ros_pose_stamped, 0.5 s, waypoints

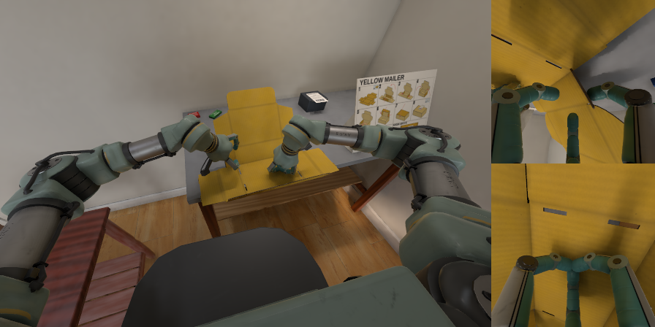R 498 -248 2, 25 1 -97, -93 30 -24, 0, tips 0 -9 132, 7 3 130, -6 4 131. L 555 -72 65, 39 -47 -80, 36 87 -34, 45, tips 0 31 133, 26 -15 133, -26 -15 133. Base. Camera 102 -18 504, 67 -15 -73, -22 -97 0
right_pose: {position: {x: 0.4983, y: -0.2484, z: 0.0018}, orientation: {x: -0.589, y: 0.798, z: -0.072, w: 0.104}}
right_gripper: {position: 0.0000}
right_thumb: {thumb_x: 0.0000, thumb_y: -0.0086, thumb_z: 0.1318}
right_index: {index_x: 0.0067, index_y: 0.0025, index_z: 0.1299}
right_middle: {middle_x: -0.0064, middle_y: 0.0037, middle_z: 0.1308}
left_pose: {position: {x: 0.5545, y: -0.0718, z: 0.0648}, orientation: {x: 0.137, y: 0.938, z: -0.215, w: 0.237}}
left_gripper: {position: 0.0449}
left_thumb: {thumb_x: 0.0000, thumb_y: 0.0309, thumb_z: 0.1329}
left_index: {index_x: 0.0265, index_y: -0.0151, index_z: 0.1331}
left_middle: {middle_x: -0.0258, middle_y: -0.0152, middle_z: 0.1328}
base: {forward: 0.0000, left: 0.0000, turn_left: 0.000}

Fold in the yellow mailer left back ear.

right_pose: {position: {x: 0.4976, y: -0.2488, z: -0.0067}, orientation: {x: -0.590, y: 0.798, z: -0.070, w: 0.105}}
right_thumb: {thumb_x: 0.0000, thumb_y: -0.0071, thumb_z: 0.1316}
right_index: {index_x: 0.0063, index_y: 0.0043, index_z: 0.1312}
right_middle: {middle_x: -0.0052, middle_y: 0.0040, middle_z: 0.1311}
left_pose: {position: {x: 0.5600, y: -0.1250, z: 0.0753}, orientation: {x: 0.129, y: 0.948, z: -0.172, w: 0.234}}
left_gripper: {position: 0.0437}
left_thumb: {thumb_x: 0.0000, thumb_y: 0.0294, thumb_z: 0.1323}
left_index: {index_x: 0.0263, index_y: -0.0151, index_z: 0.1331}
left_middle: {middle_x: -0.0260, middle_y: -0.0150, middle_z: 0.1323}
base: {forward: -0.0001, left: 0.0000, turn_left: 0.000}
